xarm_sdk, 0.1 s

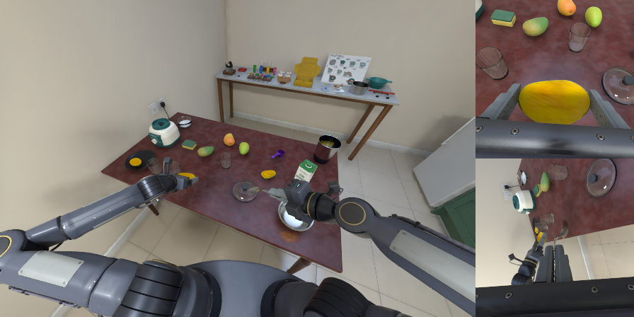R 332 -78 1146, 54 63 -55, -33 -44 -83, 2. L 482 297 985, 73 -12 -67, -16 -99 0, 95. Base. Head 6 46. Camera 52 9 1583, 69 7 -72, 10 -100 0
right.set_servo_cartesian([332.3, -78.4, 1146.2, -123.6, -1.8, -39.4])
right.set_gripper_position(17)
left.set_servo_cartesian([482.3, 297.1, 985.1, 179.9, -47.9, -8.9])
left.set_gripper_position(735)
base.move(0.0, 0.0, 0.0)
head.move(5.6, 45.9)

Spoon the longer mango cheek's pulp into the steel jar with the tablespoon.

right.set_servo_cartesian([331.8, -78.5, 1146.5, -123.5, -1.8, -39.4])
right.set_gripper_position(2)
left.set_servo_cartesian([481.8, 297.0, 985.4, 179.9, -47.9, -9.0])
left.set_gripper_position(724)
base.move(-2.3, -8.2, 0.2)
head.move(5.5, 45.8)
